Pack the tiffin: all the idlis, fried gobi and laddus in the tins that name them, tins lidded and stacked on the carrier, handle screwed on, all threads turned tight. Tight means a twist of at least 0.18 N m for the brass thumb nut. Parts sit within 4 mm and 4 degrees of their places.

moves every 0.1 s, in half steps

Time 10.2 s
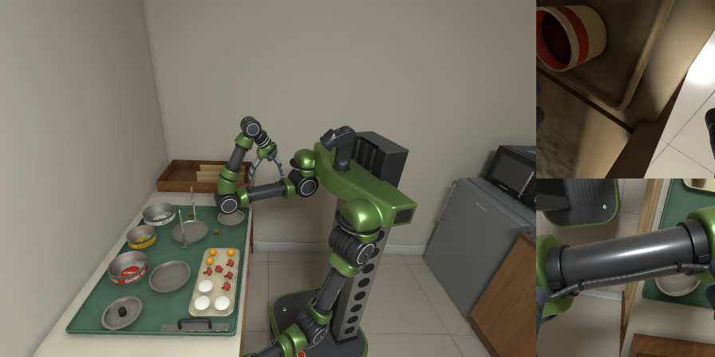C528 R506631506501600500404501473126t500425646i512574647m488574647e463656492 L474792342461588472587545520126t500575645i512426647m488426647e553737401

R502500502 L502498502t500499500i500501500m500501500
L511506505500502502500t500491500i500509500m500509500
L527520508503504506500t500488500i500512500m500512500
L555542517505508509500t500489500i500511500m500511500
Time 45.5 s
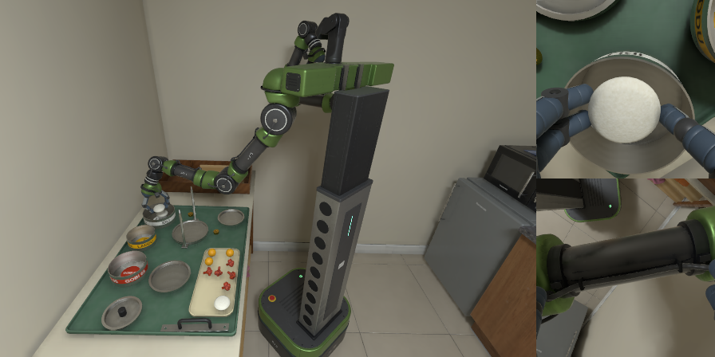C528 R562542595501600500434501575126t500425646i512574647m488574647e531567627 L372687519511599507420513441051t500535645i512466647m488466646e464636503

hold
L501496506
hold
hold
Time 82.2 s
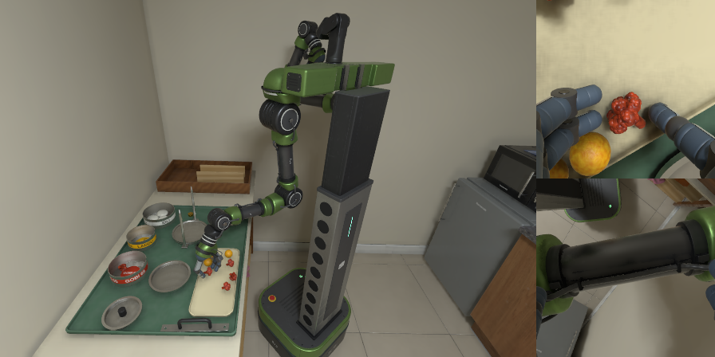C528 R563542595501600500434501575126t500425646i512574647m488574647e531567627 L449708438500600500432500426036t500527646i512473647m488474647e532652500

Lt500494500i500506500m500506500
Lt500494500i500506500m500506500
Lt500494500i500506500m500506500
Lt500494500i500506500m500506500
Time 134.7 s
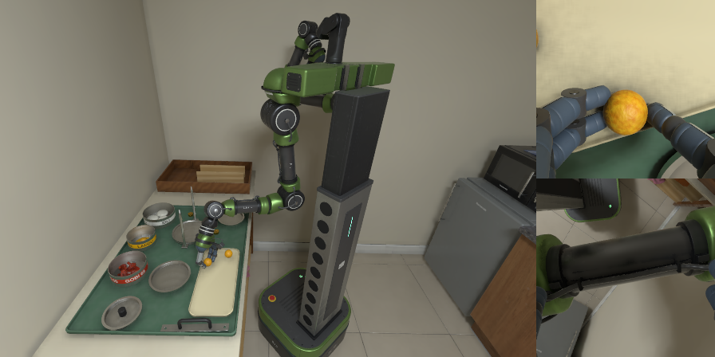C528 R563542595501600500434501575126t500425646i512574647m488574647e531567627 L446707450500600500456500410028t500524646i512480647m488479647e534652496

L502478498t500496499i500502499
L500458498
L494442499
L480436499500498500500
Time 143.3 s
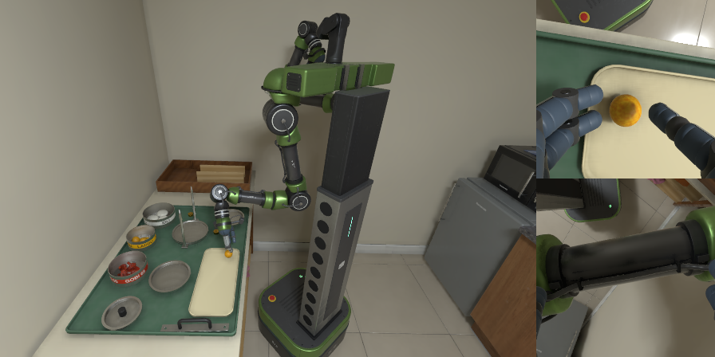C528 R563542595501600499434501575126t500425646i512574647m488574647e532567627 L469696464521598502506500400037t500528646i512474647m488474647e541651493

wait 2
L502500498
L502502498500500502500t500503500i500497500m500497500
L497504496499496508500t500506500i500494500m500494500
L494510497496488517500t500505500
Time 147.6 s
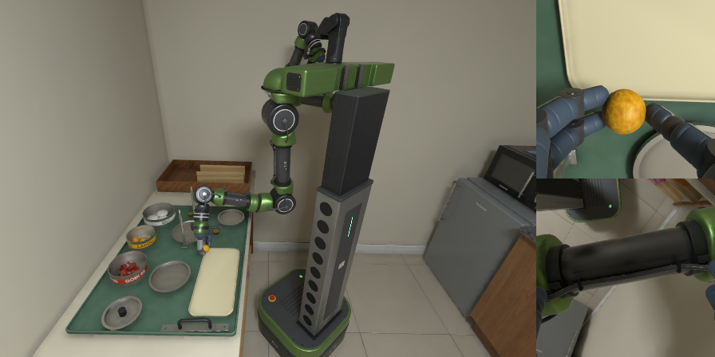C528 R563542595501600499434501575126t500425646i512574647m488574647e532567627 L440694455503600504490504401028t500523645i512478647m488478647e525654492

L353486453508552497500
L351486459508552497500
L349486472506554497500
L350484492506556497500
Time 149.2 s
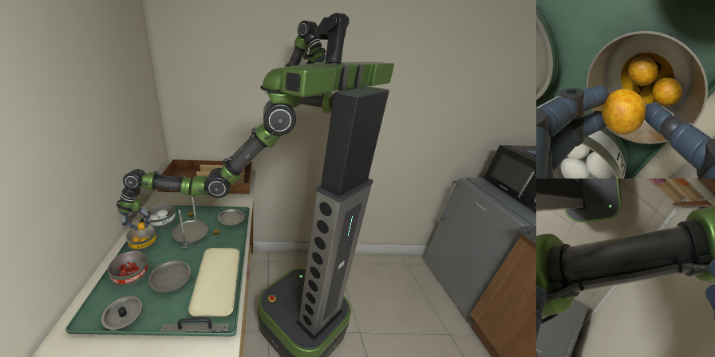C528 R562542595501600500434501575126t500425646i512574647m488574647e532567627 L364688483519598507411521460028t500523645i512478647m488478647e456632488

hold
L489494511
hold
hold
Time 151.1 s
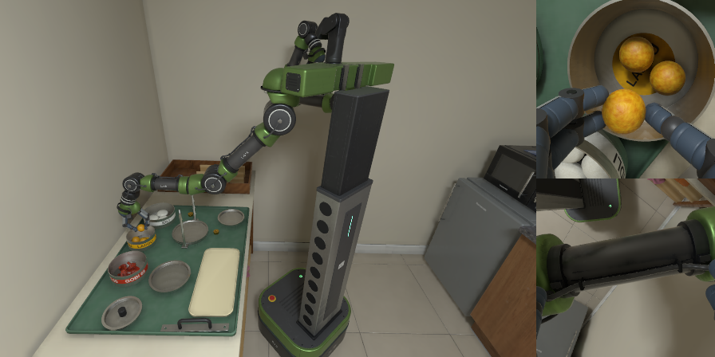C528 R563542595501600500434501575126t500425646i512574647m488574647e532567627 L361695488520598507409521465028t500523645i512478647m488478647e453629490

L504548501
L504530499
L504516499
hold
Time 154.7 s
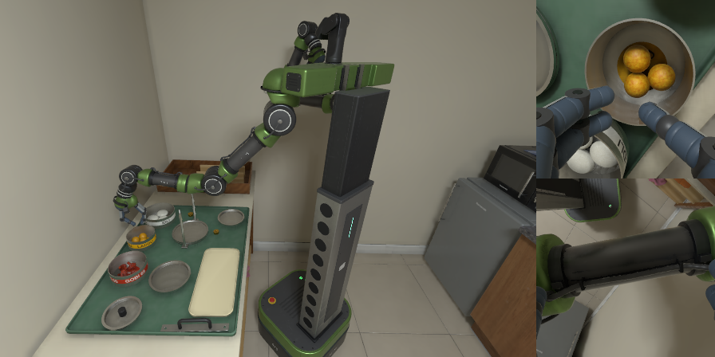C528 R562542592501600499433501575126t500425646i512574647m488574647e531567622 L361684483520598507409521465020t500519646i512483647m488482647e453629484

B467533505
B460539506
B455543507
B452546507
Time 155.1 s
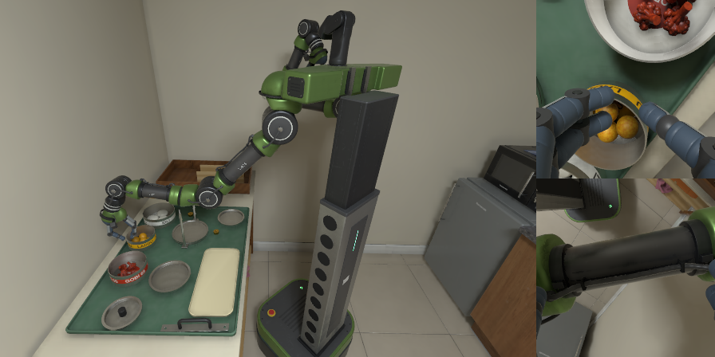C528 R560542568501600500432501574126t500425646i512574647m488574647e528567600 L360684457520598507409521464020t500520646i512482646m488482647e452629460

B450548507
B449550507
B448550507
B450548508
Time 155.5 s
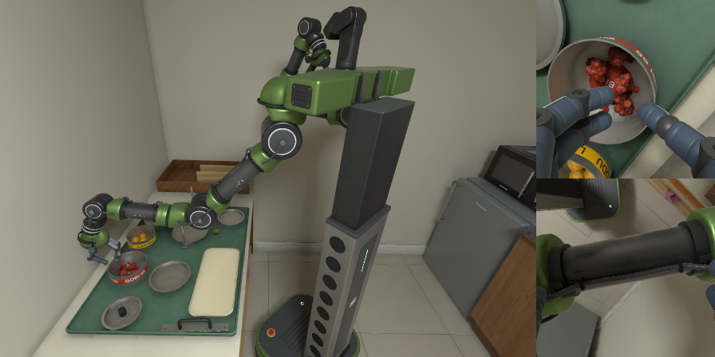C528 R558542543501600500431501572126t500425646i512574647m488574647e525567570 L360684428519598508410521462020t500520646i512482646m488482647e452629429

B453545507
B457542507
B461537505
B468531505
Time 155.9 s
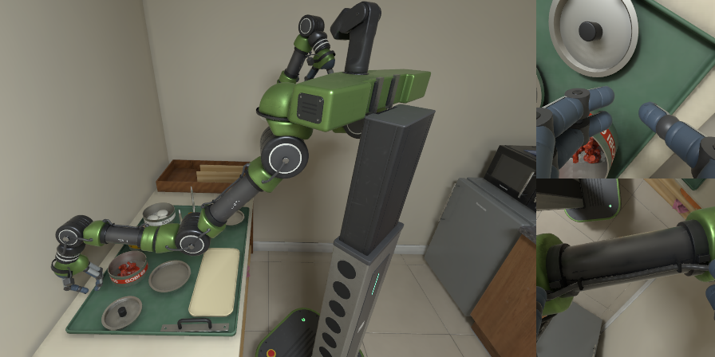C528 R556542513501600500429501571126t500425646i512574647m488574647e523567544 L361684394519598508411521460020t500520646i512482646m488482647e453629402

B475524504
B483517503
B490510501
hold
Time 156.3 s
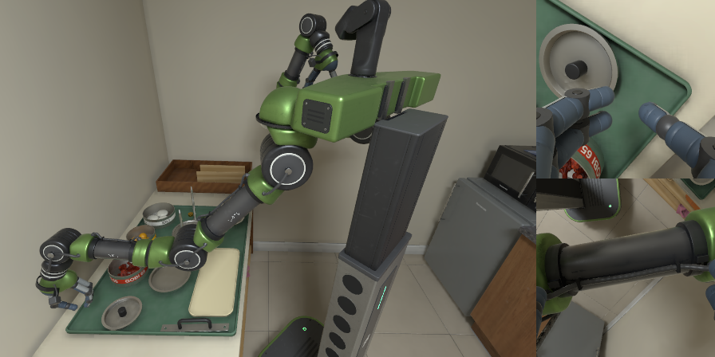C528 R555542501501600500429501570126t500425646i512574647m488574647e523567533 L361684381519598509411521459020t500520646i512482646m488482647e453629390

hold
hold
hold
L503498496
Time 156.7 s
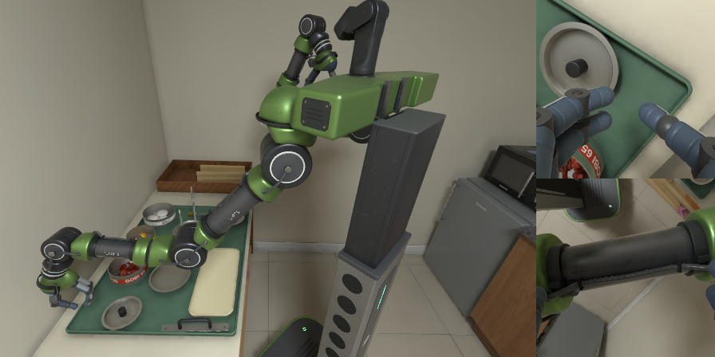C528 R555542503501600499429501570126t500425646i512574647m488574647e522567533 L361684382519598508411521459020t500520646i512482646m488482647e453629390

hold
hold
hold
hold
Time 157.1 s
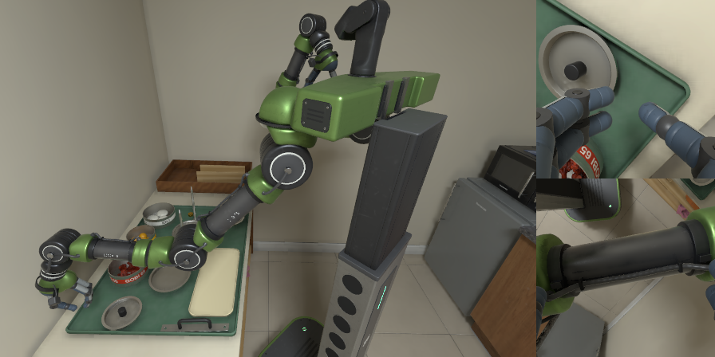C528 R555542502501600500429501570126t500425646i512574647m488574647e522567532 L361684381519598509411521459020t500520646i512482646m488482647e453629389

L507498525500504502500
L513498549501510506500
L520498586501518510500
L524498616500524514500
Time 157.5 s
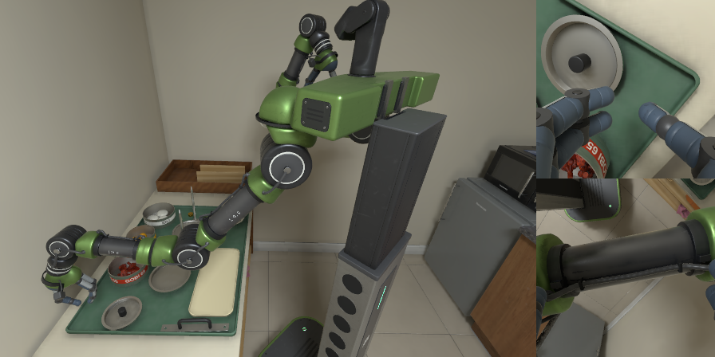C528 R555542502501600500429501570126t500425646i512574647m488574647e522567532 L362684387518598508409519463020t500520646i512482646m488482647e455631392

L527498640500528516500
L531500653500530518500
L531500659502530518500
L531500659502532518500
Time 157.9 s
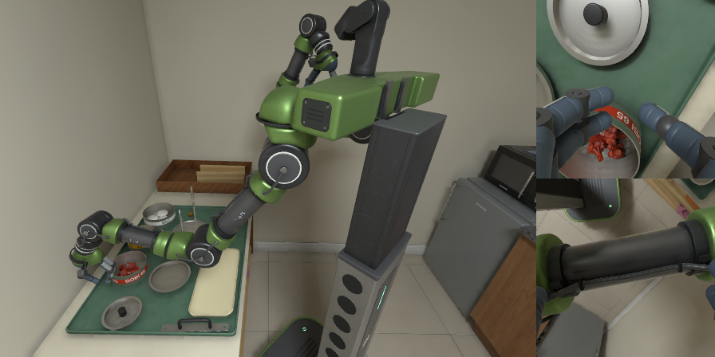C528 R555542502501600500429501570126t500425646i512574647m488574647e522567532 L366684409510599506403511477020t500520646i512482646m488482647e463637400

L531500659502532518500
L531500659502532518500
L533500659502532518500
L531498659502532518500
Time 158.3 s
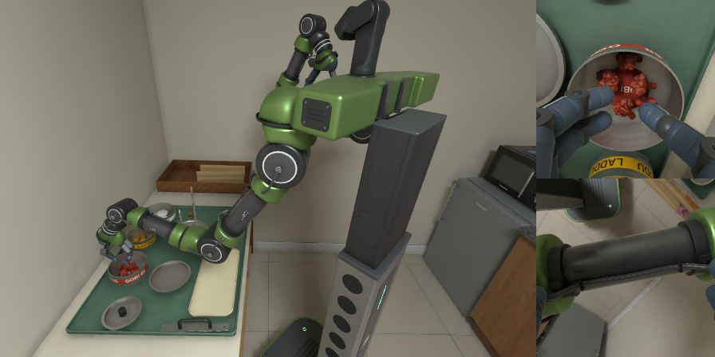C528 R555542502501600500429501570126t500425646i512574647m488574647e522567532 L370684433502600506400502493020t500520646i512482646m488482647e469640407

L533500659500532518500
L533500659500532518500
L531500659502532518500
L531500659502532518500
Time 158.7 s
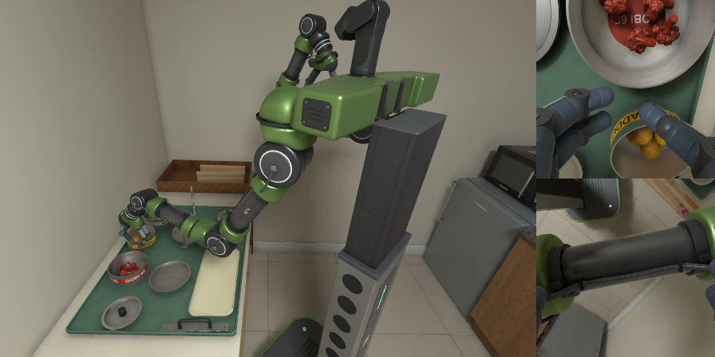C528 R555542502501600500429501570126t500425646i512574647m488574647e522567532 L374685457493600506401493510020t500520646i512482646m488482647e473641414

L531500659502532518500
L531500659502532518500
L531500659502532518500
L531500659502532518500
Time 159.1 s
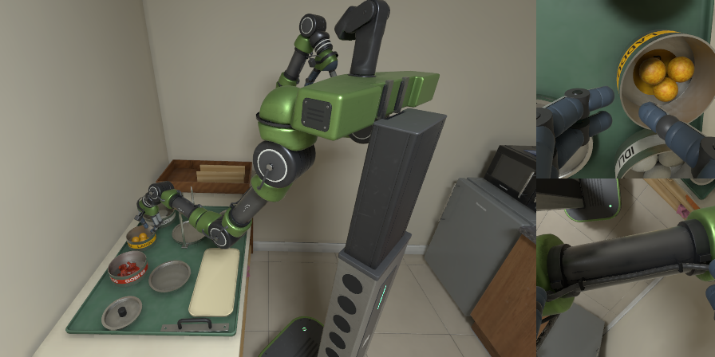C528 R555542502501600500429501570126t500425646i512574647m488574647e522567532 L378685481486599508405484526020t500520646i512482646m488482647e475639422

L531500657502532518500
L531502655502530518500
L530508649502530518500
L526516638502526516500
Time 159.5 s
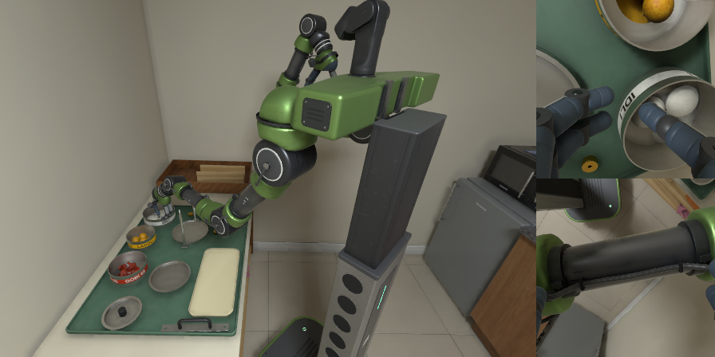C528 R555542502501600500429501570126t500425646i512574647m488574647e522567532 L382686505478597512412475541020t500520646i512482646m488482647e474635432

L522530602502520512500
L514536563
L510532529
hold
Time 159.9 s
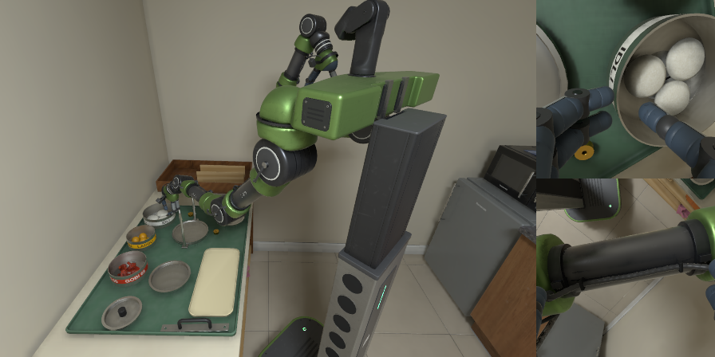C528 R555542502501600500429501570126t500425646i512574647m488574647e522567532 L385691518475596514417471548020t500520646i512482646m488482647e473630439

hold
hold
hold
hold
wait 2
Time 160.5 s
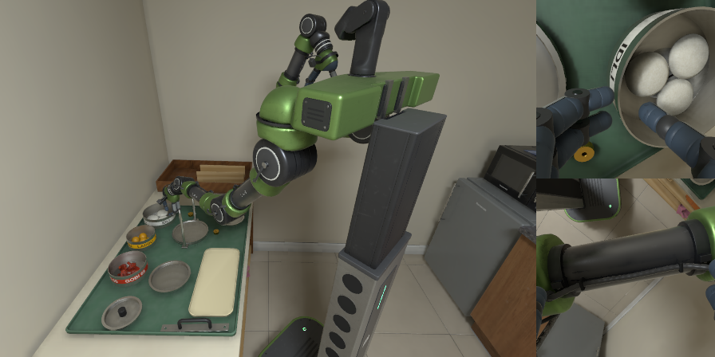C528 R555542502501600500429501570126t500425646i512574647m488574647e522567532 L385692518474596514417471548020t500520646i512482646m488482647e473630440

L499498496
hold
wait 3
L501512492
L500526488
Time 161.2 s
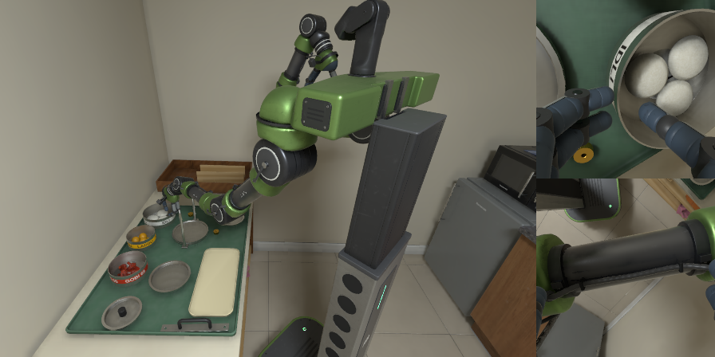C528 R555542502501600500429501570126t500425646i512574647m488574647e522567532 L385692518474596514417471548020t500520646i512482646m488482647e473630439

L500536488
L501538490
L501534494
L502530498
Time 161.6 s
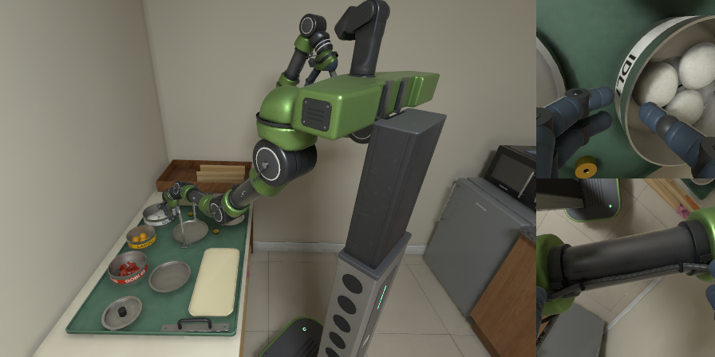C528 R555542502501600500429501570126t500425646i512574647m488574647e522567532 L384698517475596514417471548020t500520646i512482646m488482647e472629439

L502520498
hold
hold
hold
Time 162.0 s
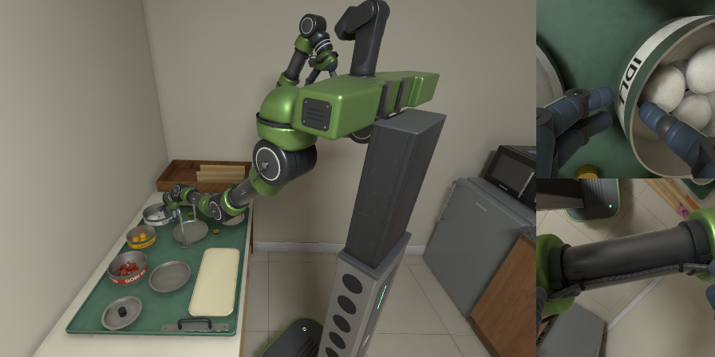C528 R555542502501600500429501570126t500425646i512574647m488574647e522567532 L384701517474596514417471548020t500520646i512482646m488482647e471628440

hold
Lt500495500i500504501m500505500
Lt500494500i500504501m500506500
Li500505500m500506500
Lt500494500i500506500m500506500
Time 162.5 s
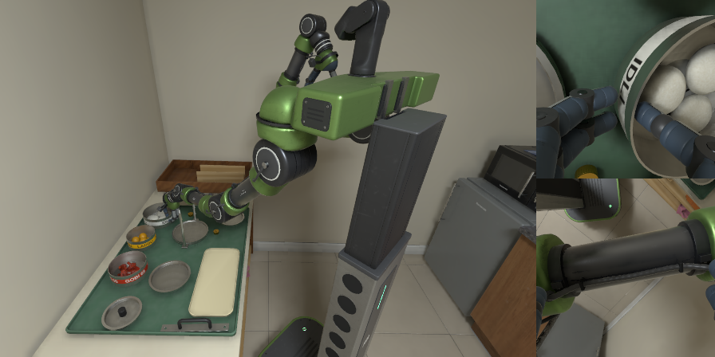C528 R555542502501600500429501570126t500425646i512574647m488574647e522567532 L384701517474596514417471548011t500515646i512486647m488487647e471628440

Lt500494500i500506500m500506500
Lt500494500i500506500m500506500
Lt500494499i500506499m500506499
Lt500496498i500503498m500503498
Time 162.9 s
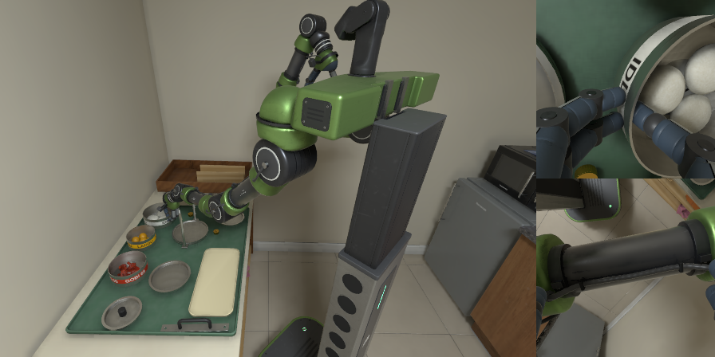C528 R555542502501600500429501570126t500425646i512574647m488574647e522567532 L384701517474596514417471548000t500509646i512493647m488493647e471628440

Lt500487493i500509495m500510495
Lt500478486i500516491m500517490
L504494497t500475484i500520490m500521489
L504478497i500519490
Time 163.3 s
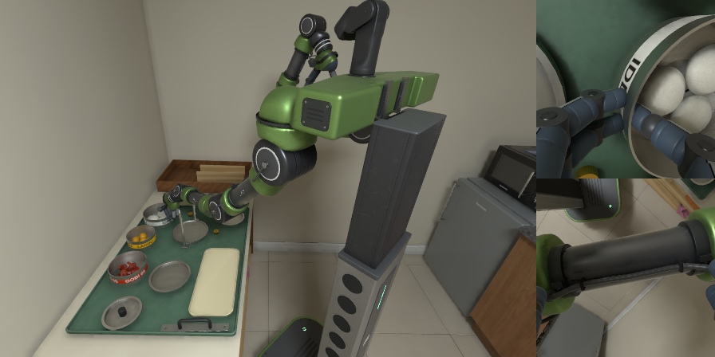C528 R555542502501600500429501570126t500425646i512574647m488574647e522567532 L384701517475596514417471548000t500507644i512494645m488494646e471628440

L505456495
L518432485
L537416473
L562410453
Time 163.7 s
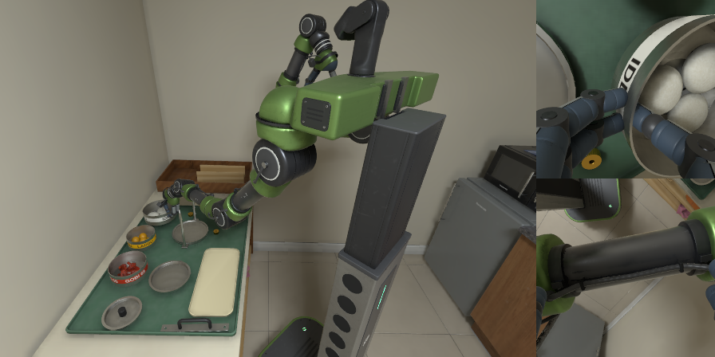C528 R555542502501600499429501570126t500425646i512574647m488574647e522567532 L387692515475596514417471548000t500507644i512494645m488494646e475632437

L584414436502500500500
L599418424
L606426417
L612434416
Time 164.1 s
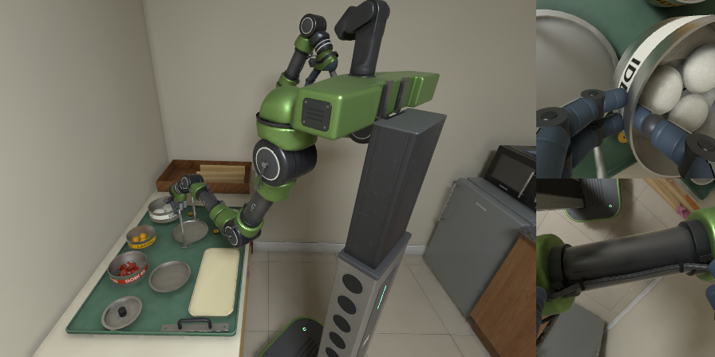C528 R555542502501600499429501570126t500425646i512574647m488574647e522567532 L401680504475596515417471548000t500507644i512494645m488494646e486643426

L614448418
L612474429
L603500444
L593530459
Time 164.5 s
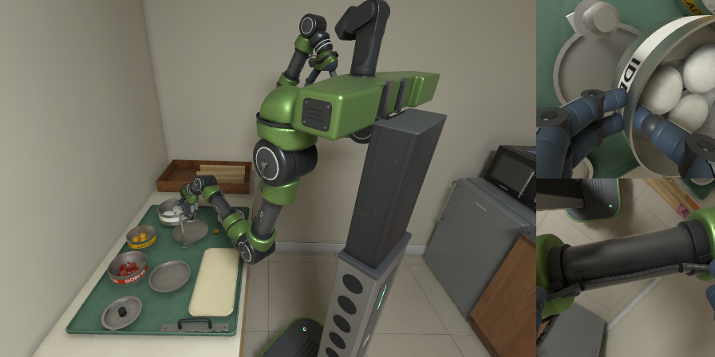C528 R555542502501600499429501570126t500425646i512574647m488574647e522567532 L415676495475596515417471548000t500507644i512494645m488494646e499650414

L581552473
L573568486
L562572494
L550564497
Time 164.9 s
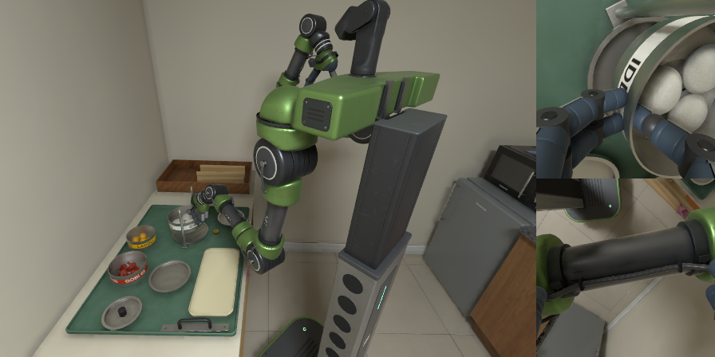C528 R555542502501600500429501570126t500425646i512574647m488574647e522567532 L428687492475596515417471548000t500507644i512494645m488494646e507652407

L538550499
L524532499502500502500
hold
hold
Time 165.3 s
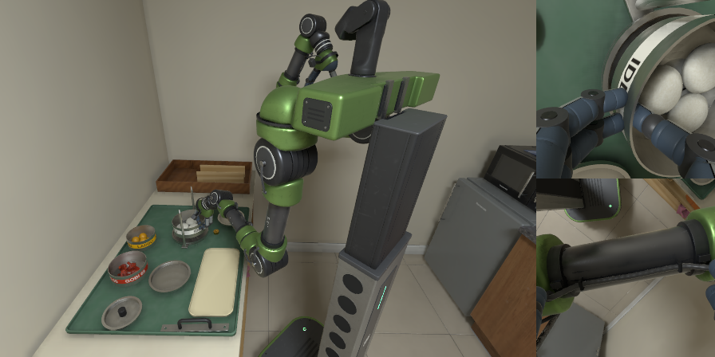C528 R555542502501600500429501570126t500425646i512574647m488574647e522567532 L431692492475596515417471548000t500507644i512494645m488494646e509653404

hold
hold
hold
L502512500501500506500
L500524500501498508500
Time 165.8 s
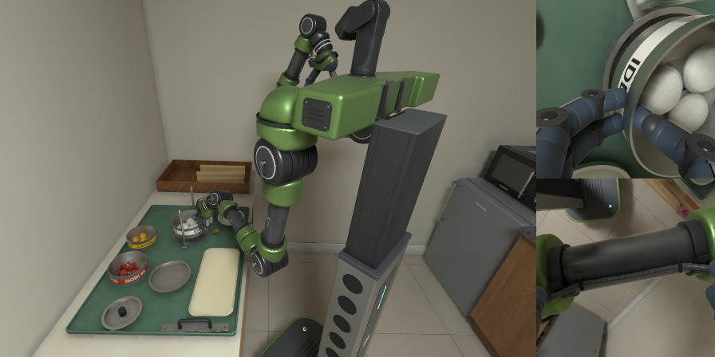C528 R555542502501600500429501570126t500425646i512574647m488574647e522567532 L431693492474595515417470547000t500507644i512494645m488494646e509653404

L500530500
L500528498503500506500
L500522498
L502520498503500504500
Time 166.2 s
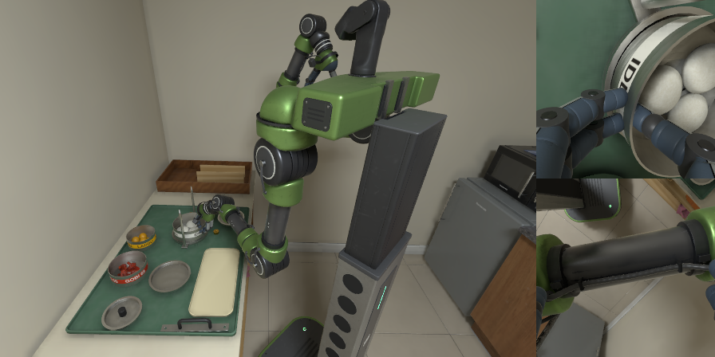C528 R555542502501600500429501570126t500425646i512574647m488574647e522567532 L431698492472595516418468547000t500507644i512494645m488494646e510653403

hold
L502506498
hold
hold
